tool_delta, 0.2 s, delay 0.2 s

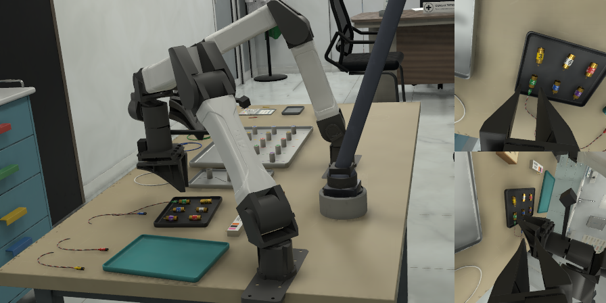R -98 391 1525, -23 52 -82, 15 -81 -56, 17. L -144 483 1422, 1 100 1, -16 1 -99, 30. Camera 1333, -2 28 96, 100 9 0

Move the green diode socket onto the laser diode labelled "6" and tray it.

R499501500500500500500 L501502505499500501500
